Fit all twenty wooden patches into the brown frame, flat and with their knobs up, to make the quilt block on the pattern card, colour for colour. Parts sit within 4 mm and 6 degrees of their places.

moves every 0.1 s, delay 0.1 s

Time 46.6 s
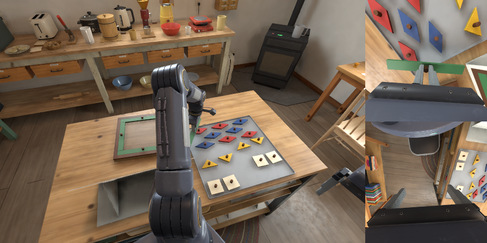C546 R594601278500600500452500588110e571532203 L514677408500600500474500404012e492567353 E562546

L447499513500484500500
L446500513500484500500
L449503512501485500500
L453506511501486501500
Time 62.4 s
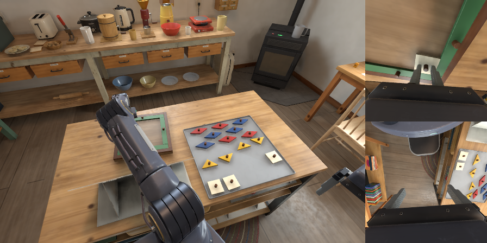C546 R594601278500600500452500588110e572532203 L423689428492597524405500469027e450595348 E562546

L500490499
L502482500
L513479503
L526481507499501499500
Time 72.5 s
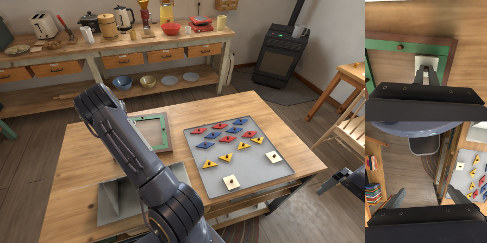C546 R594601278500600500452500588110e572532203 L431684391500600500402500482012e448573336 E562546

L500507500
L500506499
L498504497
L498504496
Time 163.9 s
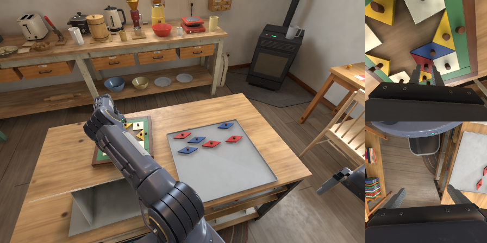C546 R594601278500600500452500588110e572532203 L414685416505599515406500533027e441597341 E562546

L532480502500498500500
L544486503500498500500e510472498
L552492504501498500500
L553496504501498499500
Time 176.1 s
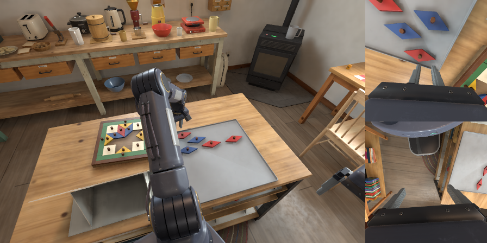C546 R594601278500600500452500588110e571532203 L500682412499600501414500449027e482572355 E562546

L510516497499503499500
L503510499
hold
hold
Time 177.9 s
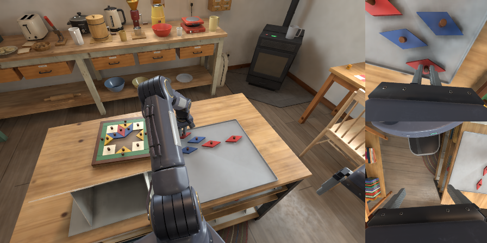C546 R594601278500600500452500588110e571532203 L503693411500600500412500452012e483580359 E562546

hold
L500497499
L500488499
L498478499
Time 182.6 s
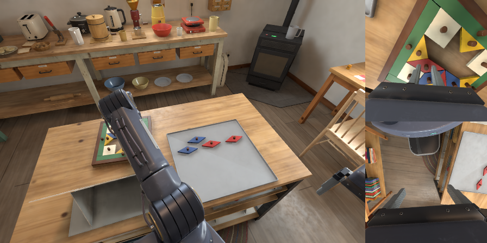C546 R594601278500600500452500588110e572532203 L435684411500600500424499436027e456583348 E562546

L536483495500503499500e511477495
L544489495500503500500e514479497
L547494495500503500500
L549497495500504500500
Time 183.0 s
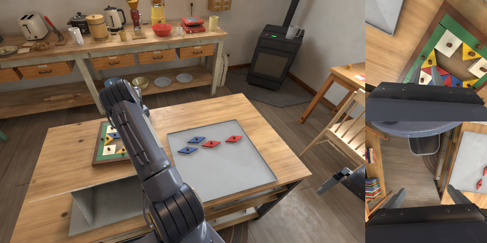C546 R594601278500600500452500588110e572532203 L451678410500600500421500439027e462573347 E562546

L548499494500504500500
L548499494500503500500
L548499494500503500500
L547499495500503500500
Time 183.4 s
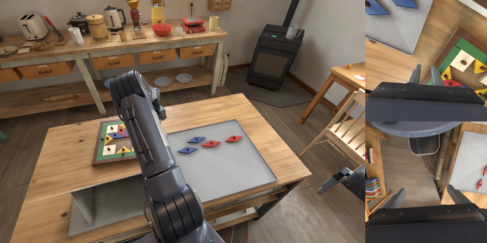C546 R594601278500600500452500588110e571532203 L473677408500600500418500443027e471568348 E562546

L549499495500504499500e517496504
L548500494500504499500e516498505
L549500494500503500500e519499506
L549500494500503500500
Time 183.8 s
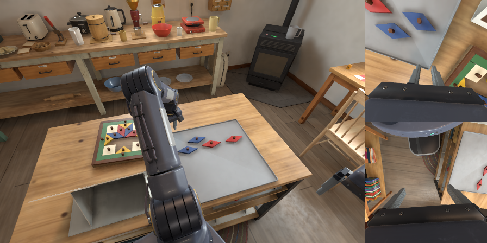C546 R594601278500600500452500588110e572532203 L497677406500600500414500448027e479567350 E562546

L547502494500503500500
L546505495500503500500
L542510495500503500500
L534514496500503499500
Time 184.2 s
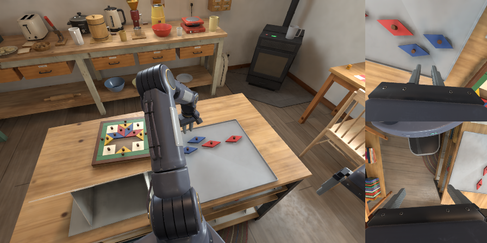C546 R594601278500600500452500588110e571532203 L515679404499600500412499452027e489568354 E562546

L521517497500502499500
L510516498500502500500
L503509499
hold
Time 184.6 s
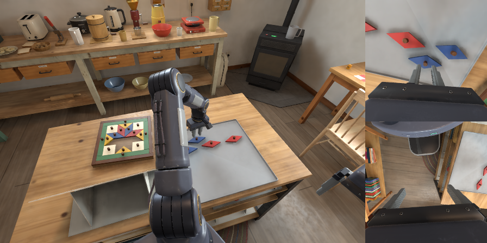C546 R594601278500600500452500588110e571532203 L524686403500600499411499455027e493573357 E562546

hold
hold
L500507500
L500514500
L500515499
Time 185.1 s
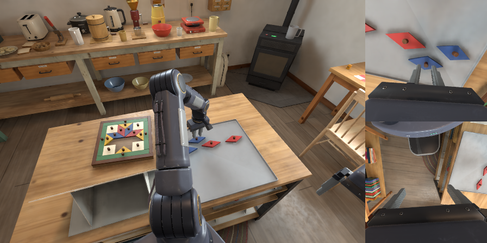C546 R594601278500600500452500588110e571532203 L524689403500600500411500455027e493575358 E562546

L500512499501501500500
hold
L499502499
hold
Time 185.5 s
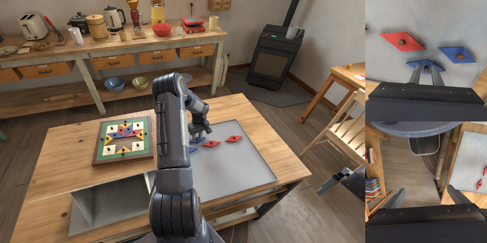C546 R594601278500600500452500588110e571532203 L524693403500600500410500456027e494577359 E562546

L499499499500500500481
Le496502501
hold
hold
hold
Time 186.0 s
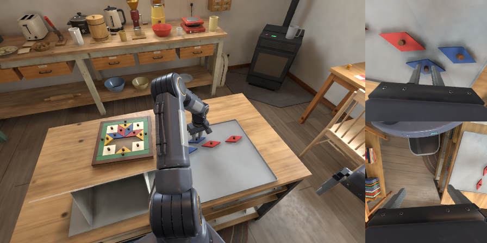C546 R594601278500600500452500588110e571532203 L524693403500600500410500456016e493578359 E562546

hold
hold
hold
L499494500
L499484500
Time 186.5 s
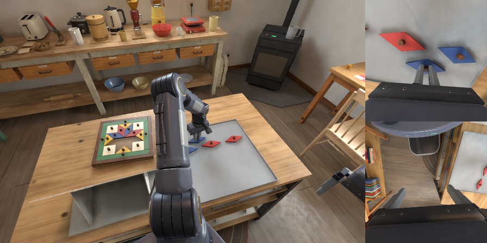C546 R594602278500600500452500588110e571532203 L524692403500600500410500456012e493577359 E562546

L494474499500501500500
L486468498500504500500
L474471498500506499500
L462480498500507499500
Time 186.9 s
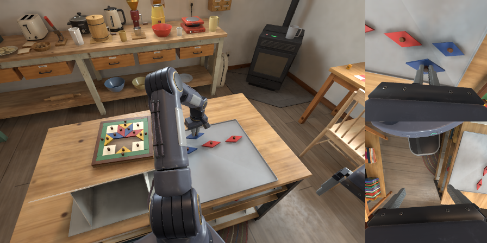C546 R594602278500600500452500588110e571532203 L517680403500600501408500460012e488568354 E562546

L455490498499508500500
L452495499499508500500
L452498498500508500500
L451498498500508500500e475499490
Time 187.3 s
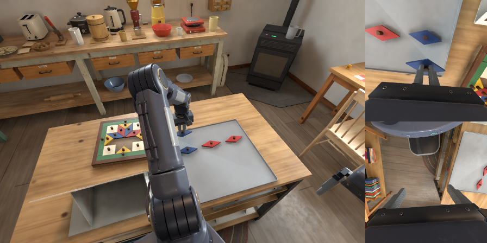C546 R594601278500600500452500588110e571532203 L495678402500600500404500473012e478565349 E562546

L451499498500508500500e475501491
L450500498500508500500e476502491
L452500498500507500500e478503491
L452500498500507501500e479504491
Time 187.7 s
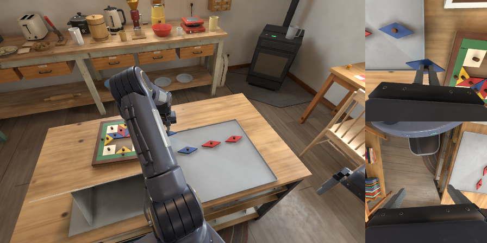C546 R594601278500600500452500588110e572532203 L476678402500600500401500483012e467566345 E562546

L451499499501508501500
L452499498500508500500
L451500498500508500500
L453501498500508500500
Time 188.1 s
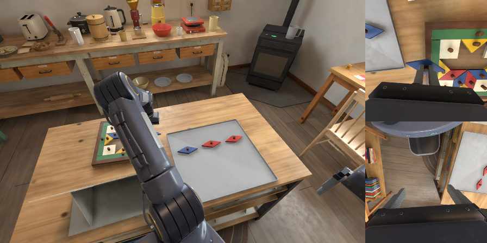C546 R594601278500600500452500588110e572532203 L455677401500600500400500495012e458569341 E562546

L454502498500507500500
L459504498501506500500
L468506498501505500500
L480508499500504501500
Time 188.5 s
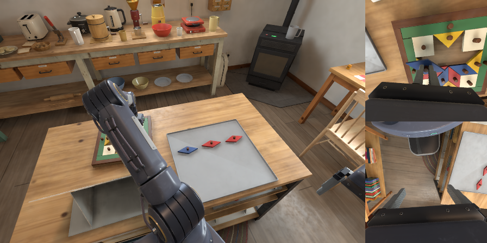C546 R594601278500600500452500588110e572532203 L438679401500600500400500505012e451574339 E562546

L490508499500503501500
L496503500
hold
L500499499
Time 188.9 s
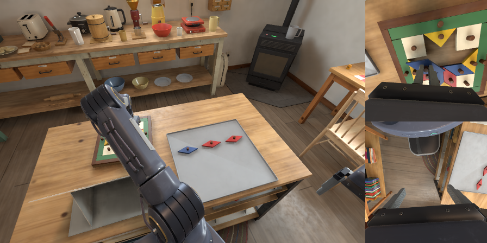C546 R594601278500600500452500588110e572532203 L435681401500600500400500508012e450576340 E562546

hold
hold
L500505499
L500510499
L500511499
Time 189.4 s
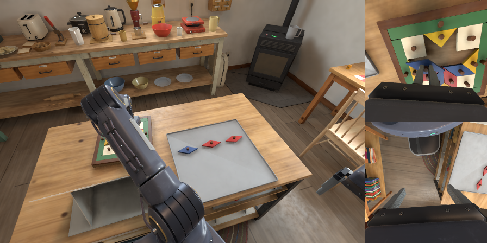C546 R594601278500600500452500588110e572532203 L435684400500600500400500508012e450577340 E562546

L500508499
L500506499
L501505499
L501504500500501499500
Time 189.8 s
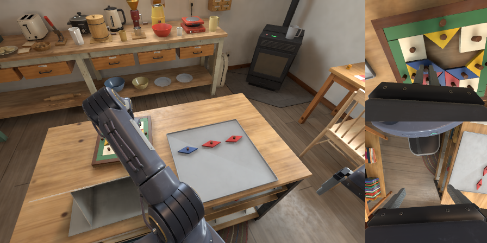C546 R594601278500600500452500588110e572532203 L435687400500600500400500508012e449579341 E562546

L501504500e496505500
L501504499e497504500
L501503499e499502500
Le500501500
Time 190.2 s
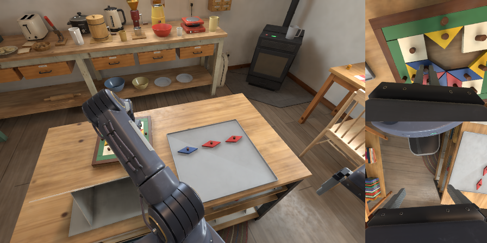C546 R594601278500600500452500588110e572532203 L436689401500600500400500509012e448581341 E562546

hold
hold
L500501499500500500515
hold
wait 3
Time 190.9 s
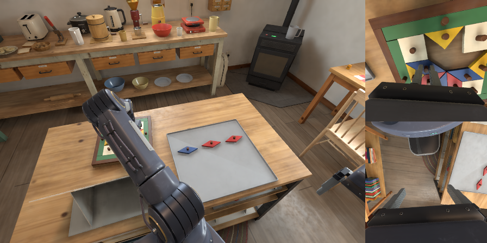C546 R594601278500600500452500588110e572532203 L436689400500600500400500509027e448581341 E562546

hold
L500494499
L500486499
L506479500
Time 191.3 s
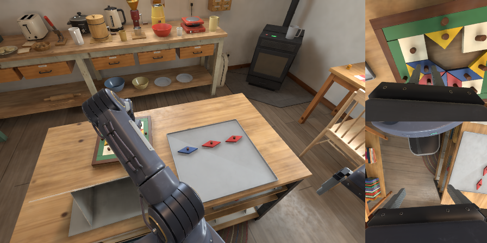C546 R594601278500600500452500588110e572532203 L436687400500600500400500509027e449579341 E562546

L517476500500499500500
L531480500500498500500
L543486500500497500500
L550492501500497500500
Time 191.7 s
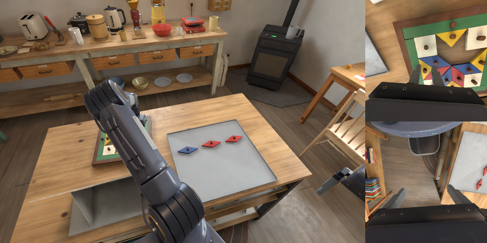C546 R594601278500600500452500588110e572532203 L448678401500600500400500506027e455571340 E562546

L553496501500497500500e520489507
L551498500500497500500e518493507
L553498501500496500500e520495509
L553499501500496500500
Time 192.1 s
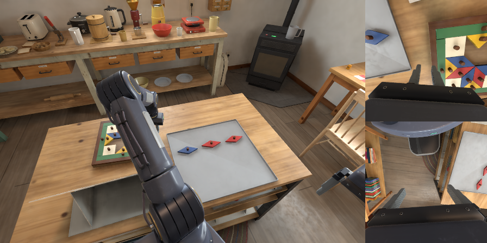C546 R594601278500600500452500588110e572532203 L471677402500600500400500501027e464567344 E562546

L553500501500497500500
L552500500500497499500
L553499501500497499500
L552499501500497500500
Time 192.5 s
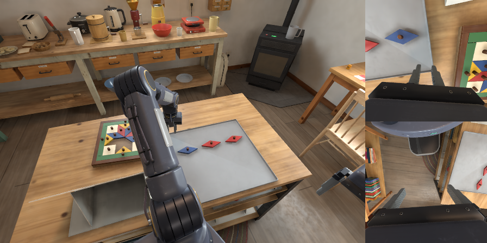C546 R594601278500600500452500588110e572532203 L495678403500600500400500496027e475566348 E562546

L552499501500497500500
L552499500500497500500e523506510
L552500500500497500500
L551499501500497499500
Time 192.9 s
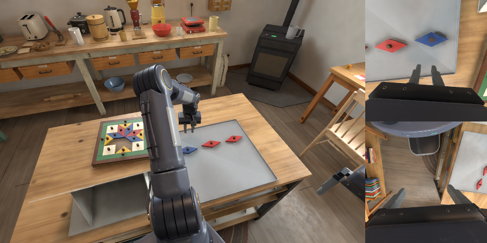C546 R594601278500600500452500588110e571532203 L518677403500600500400500491027e486568353 E562546

L551499501500497499500
L553499500500497500500
L552500500500497500500
L552499501501497500500e530514508
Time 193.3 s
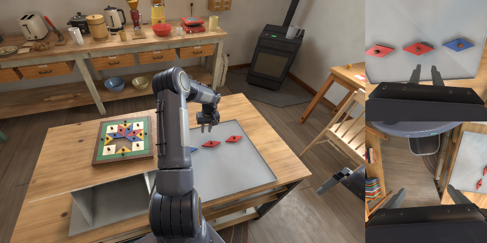C546 R594601278500600500452500588110e571532203 L541677404500600500401500486027e499572357 E562546

L551499501501497500500
L551501501
L552504501500497499500
L547508501500497499500
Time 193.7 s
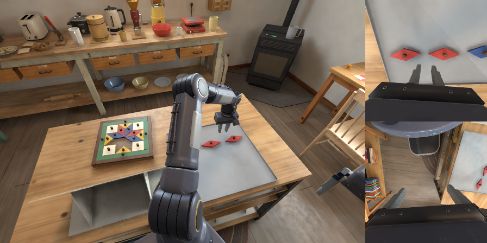C546 R594601278500600500452500588110e571532203 L564678405500600500402500482027e513580360 E562546

L541512500500498500500
L527515500501498500500
L516517500
L506514500
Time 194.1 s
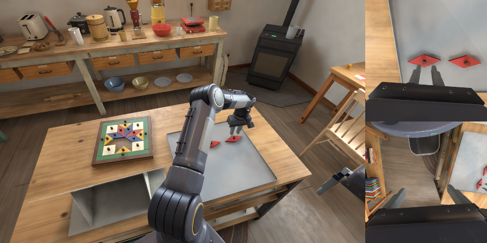C546 R593601278500600500452500588110e571532203 L577685405500600500402500479027e524589360 E562546

L501506500500499500500
hold
hold
hold
L499506499
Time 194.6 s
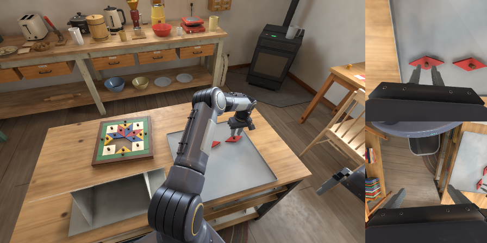C546 R593601278500600500452500588110e571532203 L578687405500600500402500478027e525591361 E562546

L499513499
L498515499
L498512499
L499507500
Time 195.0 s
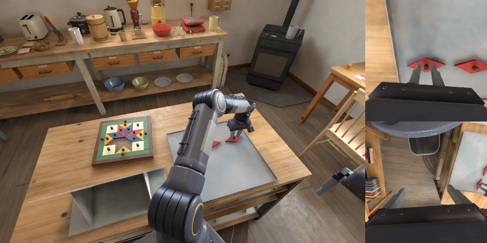C546 R593601278500600500452500588110e571532203 L577692405500600500402500478027e526594361 E562546

hold
hold
L499499499500500500481
hold
L500499499
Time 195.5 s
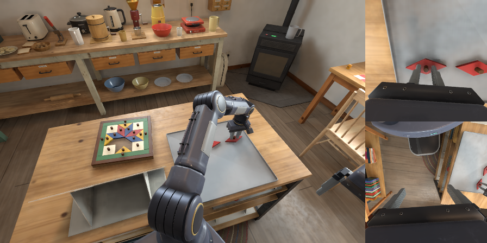C546 R593601278500600500452500588110e571532203 L577693405500600500402500478027e526595361 E562546

hold
hold
hold
L499497499
L499488499e495495500
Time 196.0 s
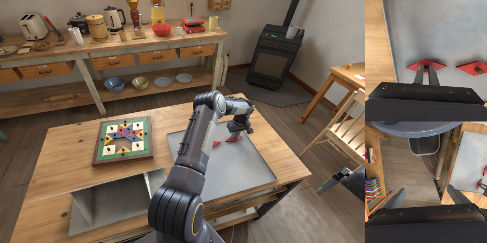C546 R593601278500600500452500588110e571532203 L577693405500600500402500478012e526594361 E562546

L498478499500499499500
L489471499500495500500
L479469498500489500500
L464476496500485500500
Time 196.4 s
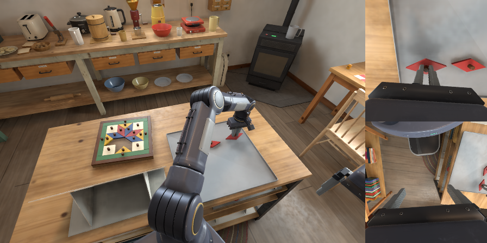C546 R593601278500600500452500588110e571532203 L574683405500600500404500473012e521585360 E562546

L451484495500483500500
L444492495500481500500
L443496495499481500500
L445498495499482500500e468483494
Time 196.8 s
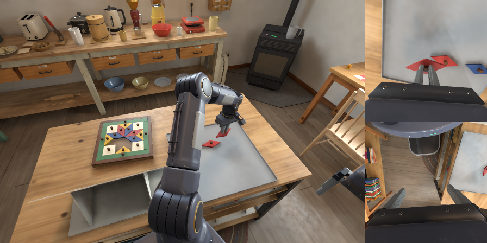C546 R593601278500600500452500588110e571532203 L554678403500600501414500448012e507572357 E562546

L444499495500481500500
L443500494500481500500
L443499494500481500500
L444499495500481500500
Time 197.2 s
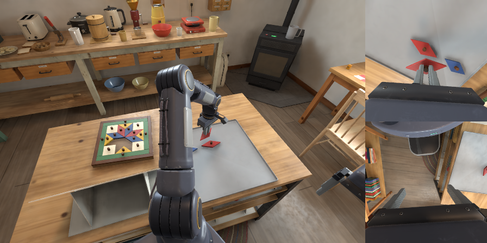C546 R594601278500600500452500588110e571532203 L529678401500600500432500426012e495565352 E562546

L443499495499482500500
L443500495499482500500e475493490
L445500495500482500500e477494490
L445499494500482501500e480494490
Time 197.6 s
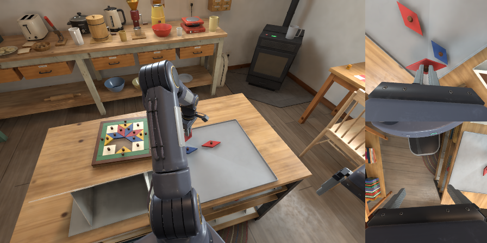C546 R594601278500600500452500588110e571532203 L505677399501600500456500410012e484561348 E562546

L443499494500481501500
L444499495500481500500
L444500495500482500500
L444500494500482500500
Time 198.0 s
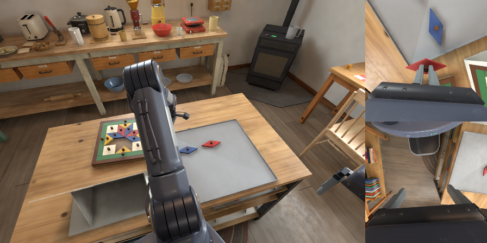C546 R594601278500600500452500588110e571532203 L481677397500600500483500401012e476560344 E562546

L445499495500481500500
L444499495500481500500e479504495
L443500494501482500500e478506495
L444501494501482500500e480509496
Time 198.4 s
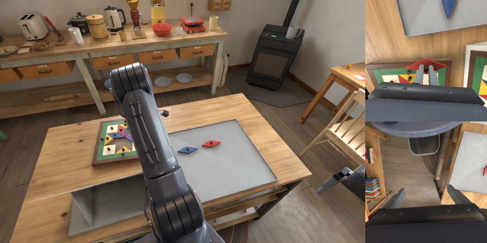C546 R594601278500600500452500588110e572532203 L456678394500600500512500401012e467562342 E562546

L448501495500482501500e481511498
L453503495500484501500e483512500
L461505496500487500500
L474508497500491500500
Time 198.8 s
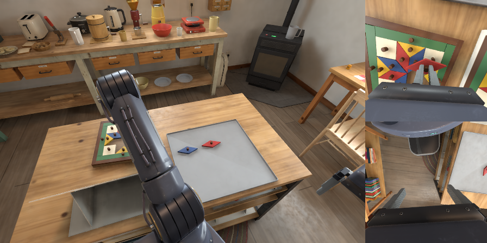C546 R594601278500600500452500588110e572532203 L435679392500600500536500407012e460567342 E562546

L485508499500494500500
L492505499
hold
hold
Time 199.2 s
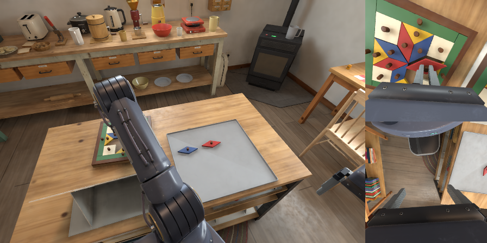C546 R594601278500600500452500588110e572532203 L429682392500600500543500410012e458570342 E562546

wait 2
L500500499
L500503499
L500508499
L500510500
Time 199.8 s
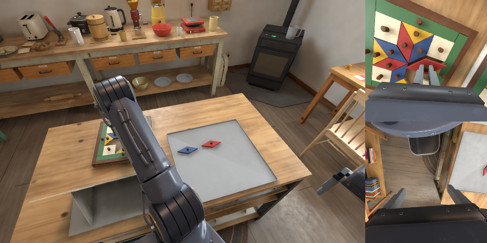C546 R594601278500600500452500588110e572532203 L429683392500600500543500410012e458571343 E562546

L500509500
L500507499
L500505499
L500504499
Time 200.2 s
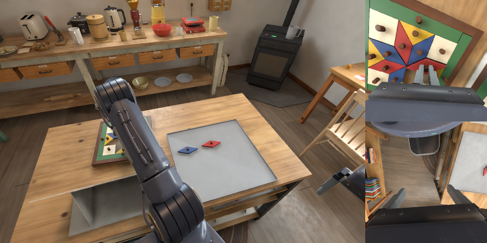C546 R594601278500600500452500588110e572532203 L429687392500600500543500410012e457573344 E562546

L501505498
L501505498
L501504498
L500502499
